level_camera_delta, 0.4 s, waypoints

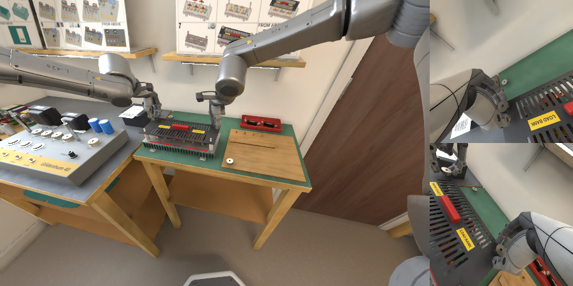R 5 321 493, 1 100 0, -21 0 98, 26, tips 15 30 134, 25 72 135, 7 73 135, -11 47 60. L -263 321 556, 0 100 -1, -7 -1 -100, 28, tips 15 -29 134, 25 -73 136, 7 -73 135, -11 -44 67. Base. Head -5 41. Camera 421, 0 65 76, 100 0 0

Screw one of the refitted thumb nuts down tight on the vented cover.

R504503503500448502493t500504500i500494500m500500500r500496511 L502501502501431501490t501494500i500503499m500507500r500500504 B500500500
